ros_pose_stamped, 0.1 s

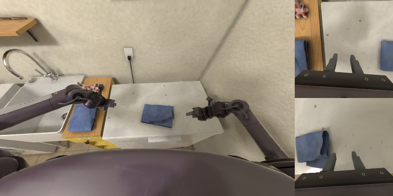R 412 -310 937, 26 34 -91, -12 -92 -38, 44. L 471 250 991, 41 -10 -91, -13 -99 5, 36. Base. Head 0 56. Camera 125 0 1587, 56 0 -83, 0 -100 0
right_pose: {position: {x: 0.4123, y: -0.3099, z: 0.9367}, orientation: {x: -0.973, y: 0.084, z: -0.117, w: 0.183}}
right_gripper: {position: 0.0442}
left_pose: {position: {x: 0.4711, y: 0.2501, z: 0.9914}, orientation: {x: 0.974, y: -0.059, z: 0.214, w: 0.039}}
left_gripper: {position: 0.0365}
base: {forward: 0.0000, left: 0.0000, turn_left: 0.000}
head: {pan: 0.000, tilt: 0.978}

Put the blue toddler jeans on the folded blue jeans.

right_pose: {position: {x: 0.4191, y: -0.2904, z: 0.9362}, orientation: {x: -0.975, y: 0.078, z: -0.107, w: 0.176}}
right_gripper: {position: 0.0802}
left_pose: {position: {x: 0.4711, y: 0.2498, z: 0.9915}, orientation: {x: 0.974, y: -0.059, z: 0.214, w: 0.039}}
base: {forward: -0.0001, left: 0.0000, turn_left: 0.000}
